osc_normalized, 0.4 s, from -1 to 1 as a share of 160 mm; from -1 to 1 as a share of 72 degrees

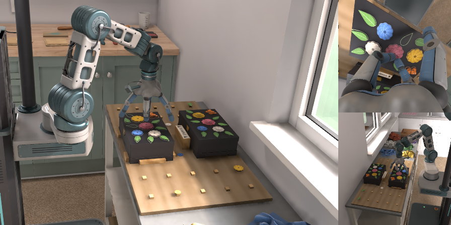R 384 0 144, 0 0 -100, 31 95 0, 2, tips 0 -10 158, 97 0 156, 0 12 158, -98 0 155. Base. Camera 46 -1431 837, 26 87 -42, 96 -25 7

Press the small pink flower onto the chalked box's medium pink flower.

[0.002, -0.013, -0.098, 0.000, 0.000, 0.000, 1.00, 0.000, 0.000, 0.000, 0.000, 0.000, 0.000, 0.000, 0.000, 0.000, 0.000, 0.000, 0.000, 0.000, 0.000, 0.000]
